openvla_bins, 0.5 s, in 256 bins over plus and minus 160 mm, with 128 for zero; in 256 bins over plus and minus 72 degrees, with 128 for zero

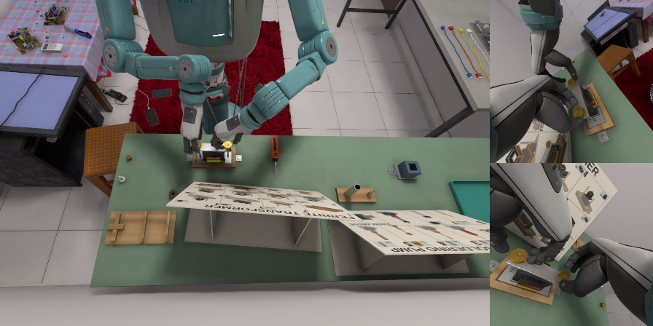R -149 -63 733, -6 42 91, -23 88 -42, 26, tips 15 26 124, 24 67 125, 6 67 124. L -52 -63 739, -5 42 91, 97 -19 15, 28, tips 17 -24 125, 24 -68 125, 7 -68 126. Base. Camera 1558, 6 -42 -90

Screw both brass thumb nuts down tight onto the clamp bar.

128 127 128 134 81 28 80 128 127 129 128 130 129 129 129 129 128 128 128 134 82 29 79 127 128 128 128 128 128 128 128 127 128 128 128
